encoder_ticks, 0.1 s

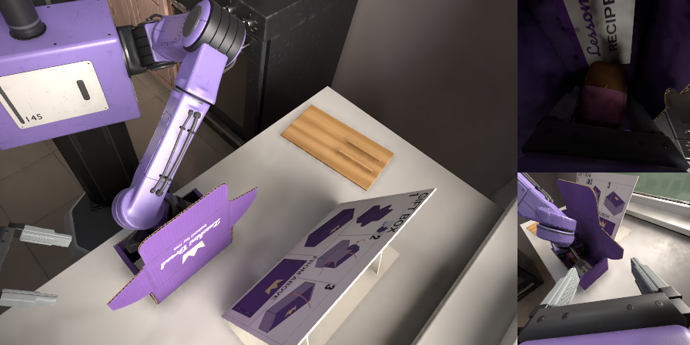R joints 118 54 68 112 126 34 -48, 524 -42 222, 29 81 -50, 95 -29 8, 94. L joints 131 18 37 107 87 92 -53, 453 210 56, -7 48 -87, -100 -6 5, 78. Torso joints 641. Base. Camera 825 149 828, -49 27 -83, 39 92 7
3387,2666,2817,3325,3480,2433,1497,94,3541,2248,2466,3260,3040,3096,1442,78,641,0,0,2048

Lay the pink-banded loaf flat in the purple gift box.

3387,2666,2818,3325,3480,2433,1497,94,3541,2248,2467,3260,3040,3096,1441,75,641,0,0,2048
